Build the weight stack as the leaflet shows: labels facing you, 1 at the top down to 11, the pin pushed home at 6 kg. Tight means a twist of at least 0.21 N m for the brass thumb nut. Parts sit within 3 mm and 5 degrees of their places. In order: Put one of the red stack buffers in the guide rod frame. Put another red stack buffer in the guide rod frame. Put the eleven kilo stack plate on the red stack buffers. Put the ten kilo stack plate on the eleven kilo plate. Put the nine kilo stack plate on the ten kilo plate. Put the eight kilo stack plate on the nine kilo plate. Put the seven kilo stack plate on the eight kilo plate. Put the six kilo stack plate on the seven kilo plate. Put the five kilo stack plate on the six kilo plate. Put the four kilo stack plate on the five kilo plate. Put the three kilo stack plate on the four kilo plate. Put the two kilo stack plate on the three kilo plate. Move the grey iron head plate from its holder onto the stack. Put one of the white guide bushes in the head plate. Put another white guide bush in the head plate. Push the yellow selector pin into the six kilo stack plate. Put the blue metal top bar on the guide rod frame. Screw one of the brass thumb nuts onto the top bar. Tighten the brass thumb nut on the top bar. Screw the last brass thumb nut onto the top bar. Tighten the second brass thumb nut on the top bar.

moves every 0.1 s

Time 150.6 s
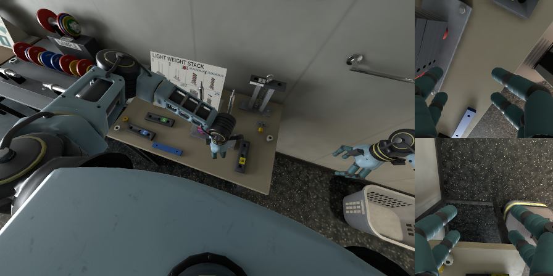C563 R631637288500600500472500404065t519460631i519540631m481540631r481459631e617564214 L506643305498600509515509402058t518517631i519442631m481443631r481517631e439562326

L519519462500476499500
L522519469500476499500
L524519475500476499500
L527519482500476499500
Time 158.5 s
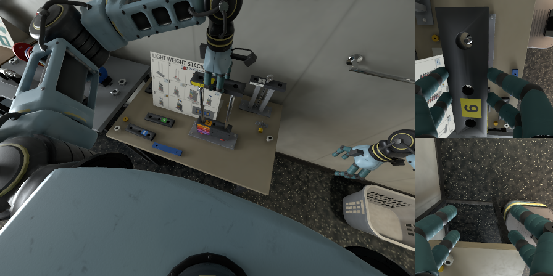C563 R631637287500600500472500404065t519460631i519540631m481540631r481459631e617564213 L503580337502600506465506406043t519509630i519450631m481451632r481510631e426540325

hold
L499497499
hold
L499497499502500500500
L498499500t500474484m501553487r500461468
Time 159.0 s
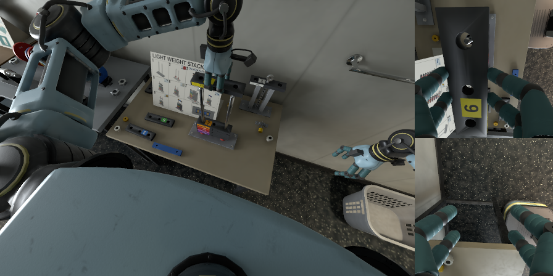C563 R631637287500600500472500404065t519460631i519540631m481540631r481459631e617564213 L503580337502600506465506406043t519509630i519450631m481451632r481510631e426540325

L498503502503501500500
L498509502
L498513501
L498514499
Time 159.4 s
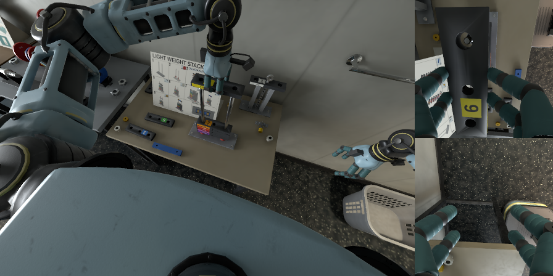C563 R631637287500600500472500404065t519460631i519540631m481540631r481459631e617564214 L502584338502600508465508407043t519509630i519450631m481451632r481510631e426541325

L498512499
L498510499
L499507499
L499503498
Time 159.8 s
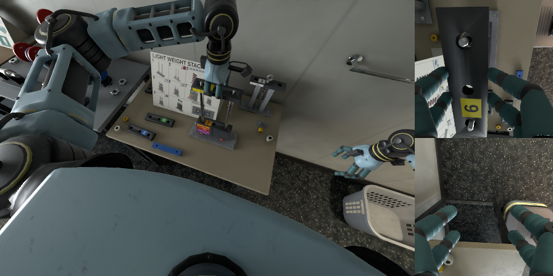C563 R631637287500600500472500404065t519460631i519540631m481540631r481459631e617564213 L502588338502600508465508407043t519509630i519450631m481451632r481510631e425543325

hold
hold
hold
hold
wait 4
